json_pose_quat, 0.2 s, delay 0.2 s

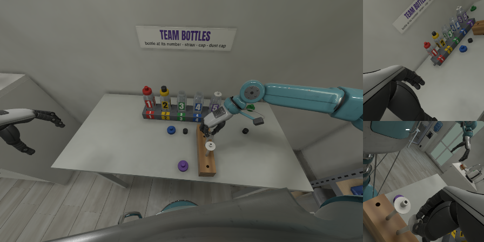R 380 -181 185, 0 0 -100, 0 100 0, 9, tips 15 32 124, 21 57 125, 4 55 126. L 397 373 293, 0 0 -100, -90 43 0, 85, tips 15 3 124, 21 -97 125, 4 -97 125. Base. Camera 127 -13 622, 61 -11 -78, -18 -98 0
{"right": {"position": [0.380, -0.181, 0.185], "rotation": [0.001, -0.001, 1.000, 0.001], "gripper": 0.009, "thumb": [0.015, 0.032, 0.124], "index": [0.021, 0.057, 0.125], "middle": [0.004, 0.055, 0.126]}, "left": {"position": [0.397, 0.373, 0.293], "rotation": [0.000, 0.534, -0.846, 0.002], "gripper": 0.085, "thumb": [0.015, 0.003, 0.124], "index": [0.021, -0.097, 0.125], "middle": [0.004, -0.097, 0.125]}, "base": [0.000, 0.000, 0.000]}

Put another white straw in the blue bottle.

{"right": {"gripper": 0.000, "thumb": [0.016, 0.042, 0.122], "index": [0.021, 0.052, 0.123], "middle": [0.005, 0.055, 0.125]}, "left": {"thumb": [0.015, 0.003, 0.125]}}
